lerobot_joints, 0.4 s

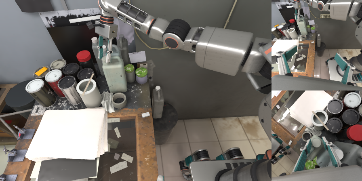R joints 83 35 -11 25 84 -129 -26, 701 -582 288, 24 29 -93, 77 -64 0, 46. L joints 60 33 -31 127 -113 99 -49, 409 36 422, 3 -82 -57, -97 11 -20, 144. Torso joints 325. Camera 516 79 828, 3 -61 -79, -100 3 -6
{"right_j1.pos": 82.9, "right_j2.pos": 35.0, "right_j3.pos": -10.6, "right_j4.pos": 25.1, "right_j5.pos": 84.0, "right_j6.pos": -128.9, "right_j7.pos": -26.5, "right_grip.pos": 32, "left_j1.pos": 60.2, "left_j2.pos": 32.7, "left_j3.pos": -31.5, "left_j4.pos": 126.7, "left_j5.pos": -113.1, "left_j6.pos": 98.7, "left_j7.pos": -49.2, "left_grip.pos": 100, "t1.pos": 325.1}

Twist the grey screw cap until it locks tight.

{"right_j1.pos": 83.5, "right_j2.pos": 34.9, "right_j3.pos": -10.8, "right_j4.pos": 23.9, "right_j5.pos": 83.5, "right_j6.pos": -128.3, "right_j7.pos": -27.7, "right_grip.pos": 13, "left_j1.pos": 60.2, "left_j2.pos": 32.7, "left_j3.pos": -31.5, "left_j4.pos": 126.7, "left_j5.pos": -113.1, "left_j6.pos": 98.7, "left_j7.pos": -49.1, "left_grip.pos": 100, "t1.pos": 325.2}
